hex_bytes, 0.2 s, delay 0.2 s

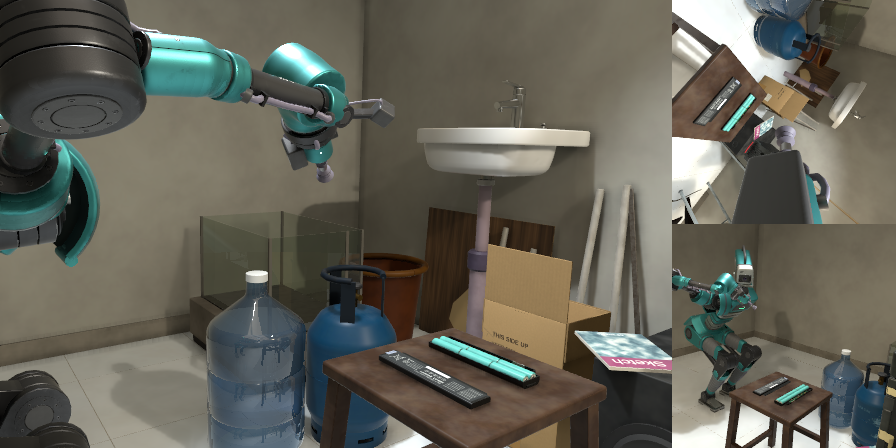R -14 48 776, 16 62 77, -37 -69 63, 40. Camera 836, 0 15 99, 100 -2 0

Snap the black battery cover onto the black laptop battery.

56F81F79C50E6F7E87000
